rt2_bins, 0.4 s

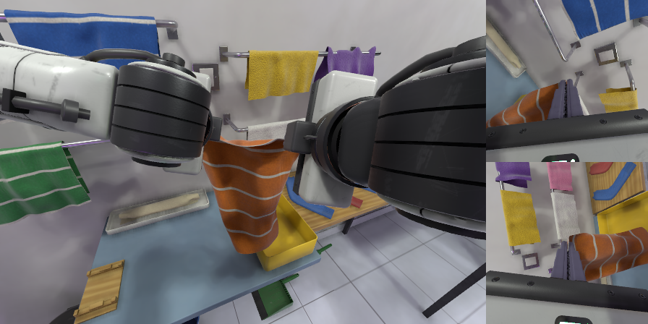R 466 -91 430, 91 2 -42, -42 15 -90, 2. L 528 94 429, 91 14 -39, 41 -15 90, 3. Base. Head 0 32. Camera 160 0 575, 85 0 -53, 0 -100 0

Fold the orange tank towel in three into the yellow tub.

0 128 128 129 128 128 128 245 128 129 128 128 128 128 249 128 128 105 128 128
